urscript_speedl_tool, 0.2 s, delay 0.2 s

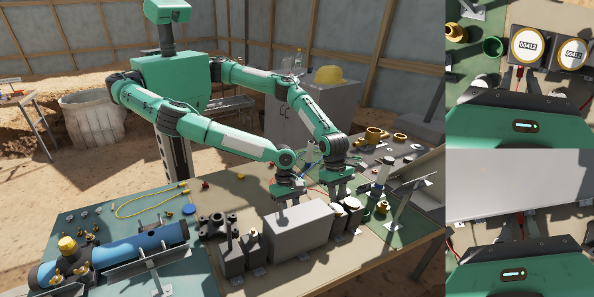R 194 583 517, 13 93 -34, -94 1 -34, 30. L 375 582 578, 12 94 -32, -94 0 -34, 30. Base. Camera 642, -3 51 86, 100 6 0

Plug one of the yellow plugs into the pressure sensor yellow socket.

speedl(in_tool([0.038, 0.005, -0.176, -0.03, -0.01, 0.04]), a=5) # right
rq_move(178) # right
speedl(in_tool([0.033, -0.007, -0.171, 0.00, 0.00, 0.00]), a=5) # left
rq_move(185) # left
set_base([0.000, 0.000, 0.00])
